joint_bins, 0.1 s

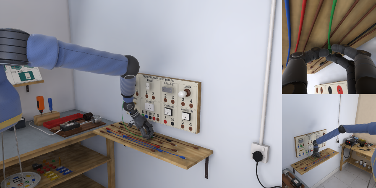R joints 76 35 -110 61 -63 -30 118, 936 -529 830, 21 -49 -84, 98 9 19, 0, tips 0 -11 158, 15 15 160, -15 1 157. Torso joints 888. Base. Camera -831 -1059 1577, 92 31 -24, 32 -95 -1

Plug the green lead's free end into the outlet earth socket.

128 128 128 128 128 128 128 0 128 128 128 128 128 128 128 127 128 128 128 128 128
